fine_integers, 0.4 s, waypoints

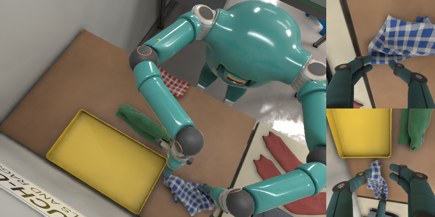R 623 -64 933, 20 0 -98, -98 0 -20, 40, tips 0 -29 145, 12 28 146, -12 27 147. L 639 136 851, 1 0 -100, -18 -98 0, 36, tips 0 27 146, 12 -26 147, -12 -26 147. Base. Camera 700 -109 1669, -31 -10 -95, -49 87 7
62314,-6440,93343,-21125,21181,-2086,3967,0,-2920,14538,1151,2768,14633,-1151,2746,14675,63904,13591,85142,-31272,2883,-110,3628,0,2723,14574,1151,-2607,14679,-1152,-2624,14713,0,0,0

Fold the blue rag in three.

62315,-6435,93343,-21125,21182,-2088,4006,0,-2930,14505,1152,2824,14647,-1151,2782,14682,63807,13563,82242,-31146,2854,-149,3656,0,2748,14578,1151,-2635,14692,-1152,-2653,14717,2,2,0
